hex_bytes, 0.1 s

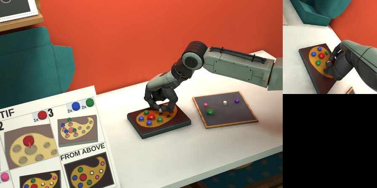R 10 859 1318, 0 100 0, -81 0 59, 0, tips 22 43 129, 25 68 131, 8 54 76, -13 52 68. Camera 899, -3 51 86, 100 7 0

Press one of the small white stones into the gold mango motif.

800800828800800800FF580D84D7CD80D7B37CD80080080D800800800
